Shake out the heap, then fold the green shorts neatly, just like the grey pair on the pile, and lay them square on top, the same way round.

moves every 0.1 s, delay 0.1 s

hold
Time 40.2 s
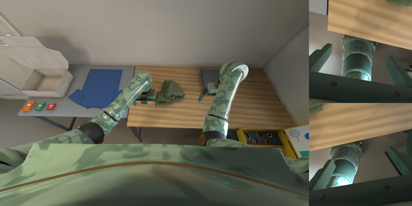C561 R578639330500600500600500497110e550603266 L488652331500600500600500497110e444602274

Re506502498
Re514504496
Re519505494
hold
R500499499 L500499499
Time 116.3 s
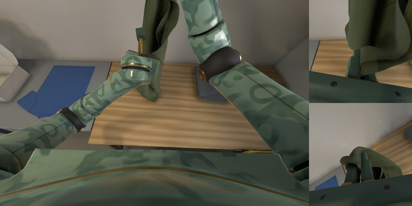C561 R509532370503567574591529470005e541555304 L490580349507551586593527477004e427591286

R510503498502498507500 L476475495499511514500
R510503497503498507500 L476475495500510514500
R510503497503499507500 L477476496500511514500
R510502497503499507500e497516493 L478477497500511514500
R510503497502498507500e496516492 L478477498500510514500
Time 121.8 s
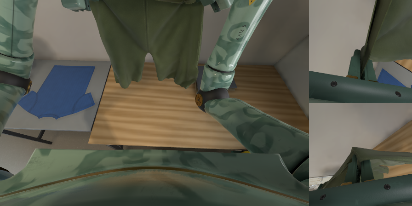C561 R529539365465553577572568486005e544576295 L454539369512556582501583444004e403559299

hold
hold
hold
hold
hold
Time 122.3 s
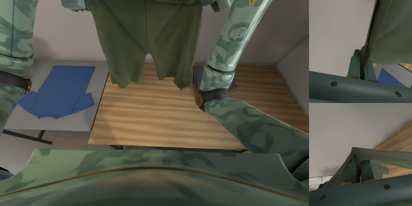C561 R529539365465553577572568486005e544576295 L454539369512556582501583444004e403559299

hold
hold
hold
hold
hold
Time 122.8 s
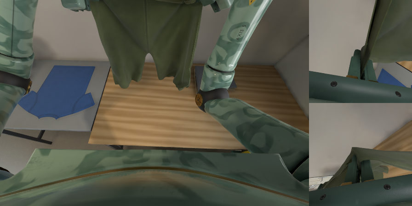C561 R529539365465553577572568486005e544576295 L454539369512556582501583444004e403559299

hold
hold
hold
hold
hold
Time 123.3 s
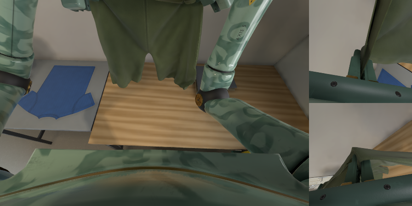C561 R529539365465553577572568486005e544576295 L454539369512556582501583444004e403559299

hold
hold
hold
hold
hold
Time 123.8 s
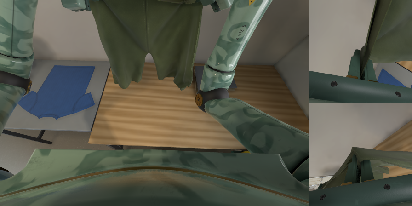C561 R529539365465553577572568486005e544576295 L454539369512556582501583444004e403559299

hold
hold
hold
hold
hold
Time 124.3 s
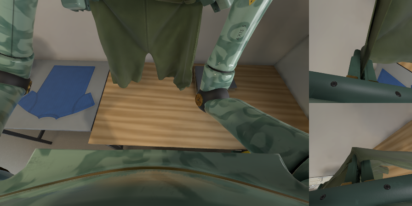C561 R529539365465553577572568486005e544576295 L454539369512556582501583444004e403559299

hold
hold
hold
hold
hold
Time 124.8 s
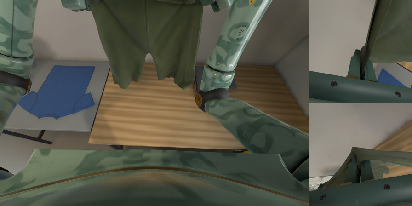C561 R529539365465553577572568486005e544576295 L454539369512556582501583444004e403559299

hold
hold
hold
hold
hold
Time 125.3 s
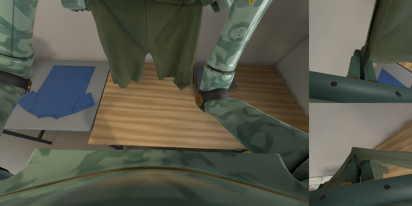C561 R529539365465553577572568486005e544576295 L454539369512556582501583444004e403559299

hold
R499470495e503479514 L501470494
R497441489e516456528 L503441488
R497427482e533441533 L503426481
R500433479e541439527 L502433478
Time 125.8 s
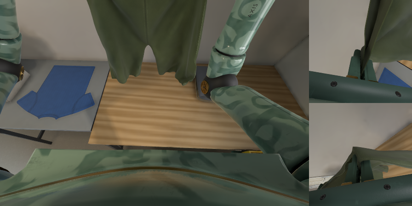C561 R528519361465554577572568486004e551561304 L455519365512556582501583444004e404544304

R501457484e530459515 L500457484
R500491496 L499492497
R498548519e468547482 L500551519e494539493
R499596538e438581458 L501600538e495575484
R500588532e447565458 L500589532e498567483
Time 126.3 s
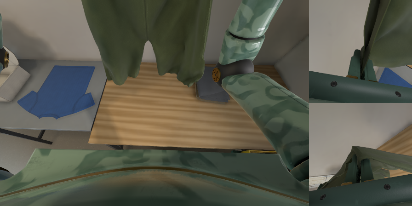C561 R528529366464554577572568486004e545568300 L455530369512556582501582443004e402550302

R500539512 L500538512
R502470486e514484513 L502469486
R501413466501500499500e549440540 L502413466
R501402463e561420541 L500401463
R501443477500501500500 L499442477
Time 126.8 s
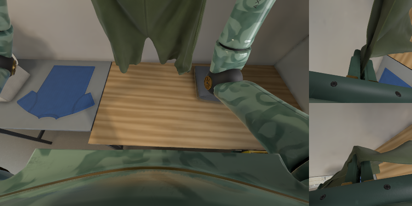C561 R528513359465553577573567486004e555555306 L455513363512555582501583444004e403537304

R500502500 L499503500e492495496
R498565526e458560476 L499568527e491547491
R499600539500499500500e437580456 L499603540e495576485
R500573527e456551464 L500574527
R501519505e487513488 L501519504
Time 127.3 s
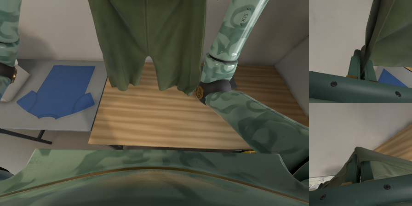C562 R528537368464554576572568486004e544570297 L455538371512557581501582443004e401549300

R502450479e525470523 L501449478
R501403462e558428544 L500402463
R501412466e557425536 L500410467
R501456483 L500455482
R499522508 L500524508
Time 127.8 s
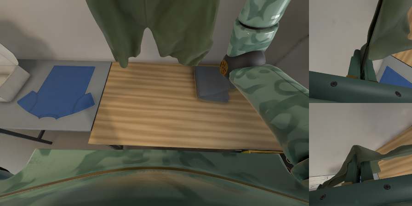C561 R528509358466553577572567486004e558551308 L455509361512556582501583444004e400531303

R498581532e448571468 L499584533
R499600538e441576455 L499601538
R500562522e465542469 L500561521
R502517503 L501515502
hold
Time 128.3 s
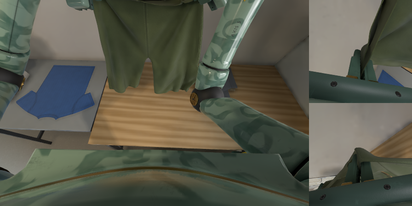C561 R528539369465553577572568487004e539574294 L455540372512556582501583444004e401556299

R502499498500501500500
hold
hold
hold
L501498498
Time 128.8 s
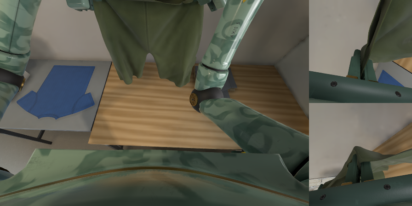C561 R528540369465553577572568486004e539574294 L455540372512556582501583444004e401556299

R501499498 L501497498
hold
hold
hold
hold
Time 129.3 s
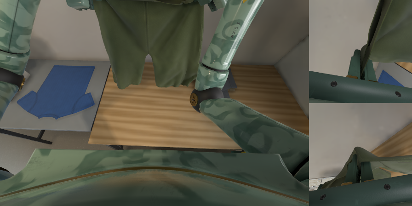C561 R528540369465553577572568486004e539575294 L456540372512556582501583444004e401555299

hold
hold
hold
hold
hold
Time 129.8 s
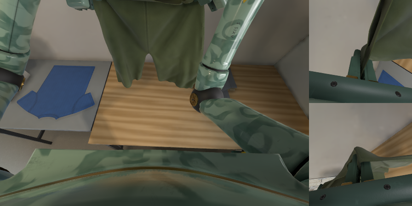C561 R528540369465553577572568486004e539575294 L456540372512556582501583444004e401555299

hold
hold
hold
hold
hold
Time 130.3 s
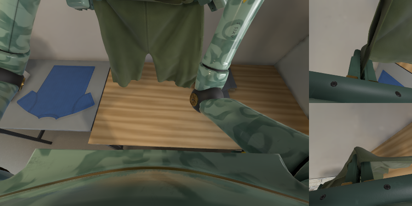C561 R528540369465553577572568486004e539575294 L456540372512556582501583444004e401555299

hold
hold
hold
hold
hold
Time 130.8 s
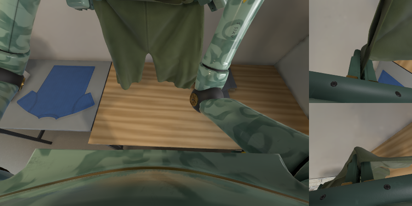C561 R528540369465553577572568486004e539575294 L456540372512556582501583444004e401555299

hold
hold
hold
hold
hold
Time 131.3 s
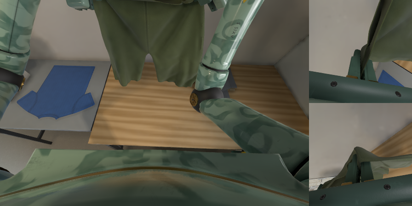C561 R528540369465553577572568486004e539575294 L456540372512556582501583444004e401555299

hold
hold
hold
hold
hold
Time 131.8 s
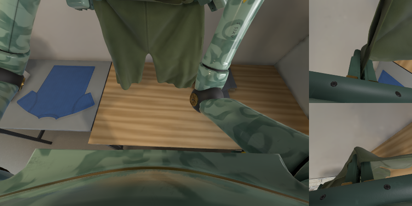C561 R528540369465553577572568486004e539575294 L456540372512556582501583444004e401555299

hold
hold
hold
hold
hold
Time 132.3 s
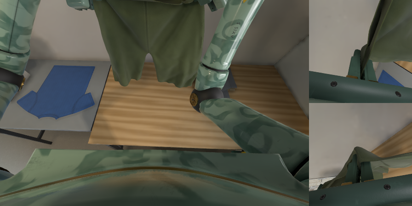C561 R528540369465553577572568486004e539575294 L456540372512556582501583444004e401555299

hold
hold
hold
hold
hold
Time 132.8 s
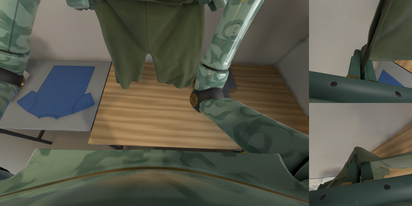C561 R528540369465553577572568486004e539575294 L456540372512556582501583444004e401555299

hold
hold
hold
hold
hold
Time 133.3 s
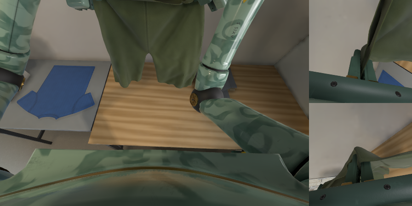C561 R528540369465553577572568486004e539575294 L456540372512556582501583444004e401555299

hold
hold
hold
hold
hold
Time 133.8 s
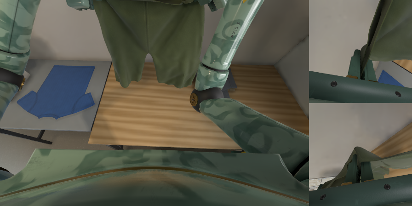C561 R528540369465553577572568486004e539575294 L456540372512556582501583444004e401555299

hold
hold
hold
hold
hold
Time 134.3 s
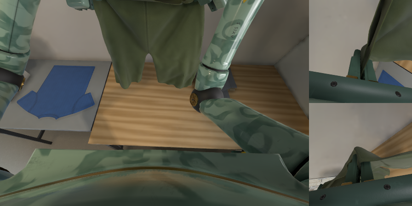C561 R528540369465553577572568486004e539575294 L456540372512556582501583444004e401555299

hold
hold
hold
hold
hold
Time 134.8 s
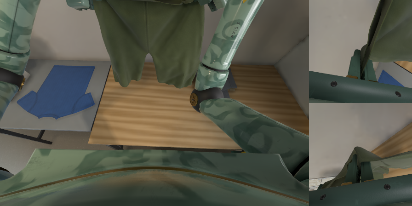C561 R528540369465553577572568486004e539575294 L456540372512556582501583444004e401555299

hold
hold
hold
hold
hold
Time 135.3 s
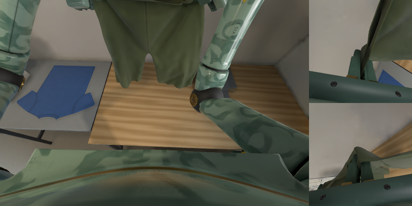C561 R528540369465553577572568486004e539575294 L456540372512556582501583444004e401555299

hold
hold
hold
hold
hold
hold
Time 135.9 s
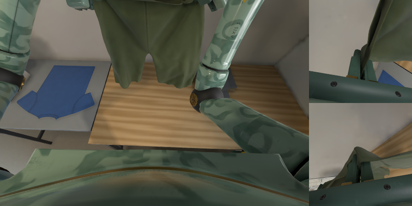C561 R528540369465553577572568486004e539575294 L456540372512556582501583444004e401555299

hold
hold
hold
hold
hold
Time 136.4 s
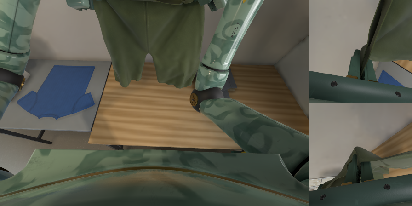C561 R528540369465553577572568486004e539575294 L456540372512556582501583444004e401555299

hold
hold
hold
hold
hold
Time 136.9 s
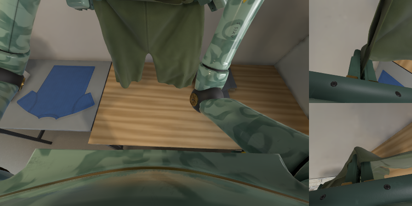C561 R528540369465553577572568486004e539575294 L456540372512556582501583444004e401555299

hold
hold
hold
hold
hold
hold
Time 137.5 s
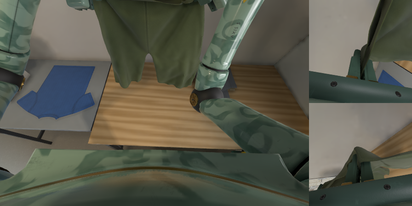C561 R528540369465553577572568486004e539575294 L456540372512556582501583444004e401555299

hold
hold
hold
hold
R501499513500500499500 L500499513
R501499528500499498500 L500499528
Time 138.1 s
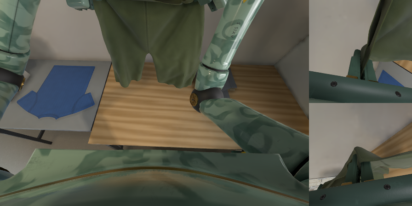C561 R528540369465553577572568486004e539574295 L456539372512556582501583444004e402555300

R501500537500498498500e495482509 L500500537
R501501537501499498500e498482509 L500501537
R502500535501499498500e499481509 L499501535
R501500534501499498500e500480509 L499500534
R501502533501498497500 L499501532
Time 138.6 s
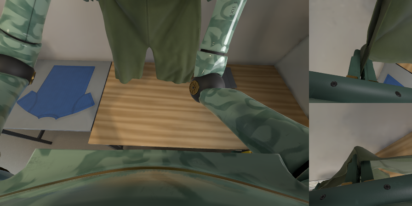C561 R529540388465555576575565488004e538563300 L456540391512556582501582443004e410553305

R502503532501498497500 L499503531
R502504528501498497500 L499504528
R502504524502499497500 L499504524
R502505519502499497500 L499505519
R502506515501498497500 L499506515
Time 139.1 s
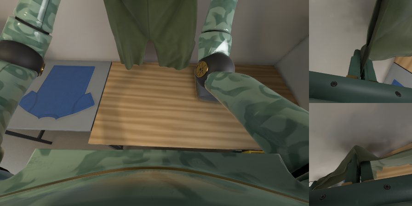C561 R529543403465556575579561492004e540554304 L456543407512556582501582443004e417549308

R501508509500498496500 L500507510
R501510502500498496500 L500509504
R500516492500497496500e503515497 L499515494
R500522484499496496500 L498520485
R499530476498496495500 L498528476
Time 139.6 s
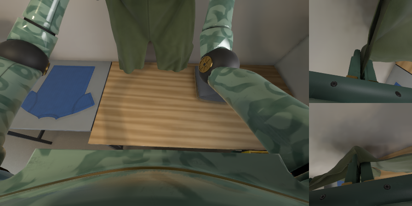C561 R529549406465558573583556495005e541554304 L456548410512556582501583444004e418551308

R499533470497496495500 L499532471
R499535468497496496500 L499533469
R499534468497496496500e500535481 L499532470
R499532469497496496500e502532481 L499531471499500500500
R500531470496497496500e502529481 L499530471498500500500
